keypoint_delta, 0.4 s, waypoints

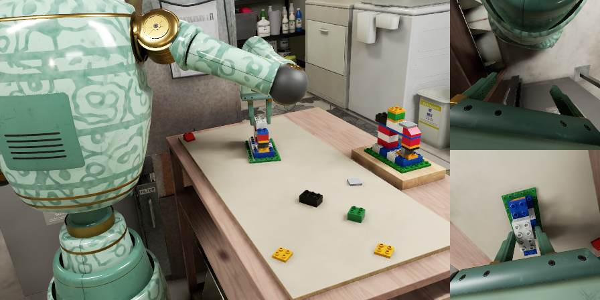R 75 453 1206, -1 100 0, -100 -1 -5, 40. L -421 659 1181, 0 100 0, -100 0 7, 110. Base. Camera 1321, -3 41 91, 100 8 0

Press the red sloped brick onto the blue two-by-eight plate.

R501497500499501500499500500 L500498500 B500500500
